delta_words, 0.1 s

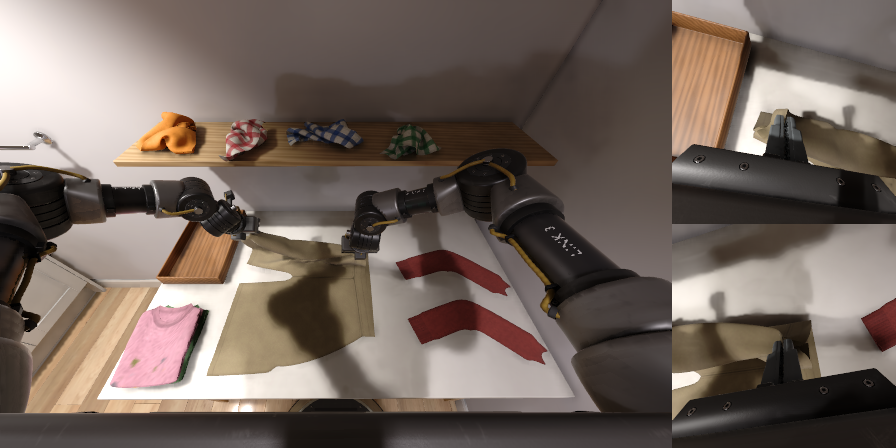R 71 637 448, -1 91 42, 100 1 1, 2. L -292 587 501, 0 84 54, 100 0 0, 4. Base. Head 0 48. Camera 1535, 0 74 67, 100 0 0

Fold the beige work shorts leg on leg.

R up 1 tipaway 0 close 2 L right 0 tipaway 0 close 4 B500500500 E501500
